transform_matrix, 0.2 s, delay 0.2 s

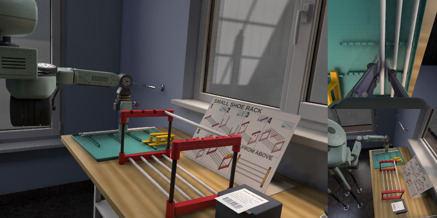R 689 325 846, 0 1 -100, 1 100 1, 9. Base. Camera 94 -875 1200, 57 81 -18, 82 -56 7
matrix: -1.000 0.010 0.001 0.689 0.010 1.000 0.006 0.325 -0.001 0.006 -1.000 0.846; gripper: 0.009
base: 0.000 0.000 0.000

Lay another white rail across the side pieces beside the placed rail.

matrix: -0.978 0.208 0.004 0.693 0.208 0.978 0.006 0.269 -0.002 0.007 -1.000 0.913; gripper: 0.000
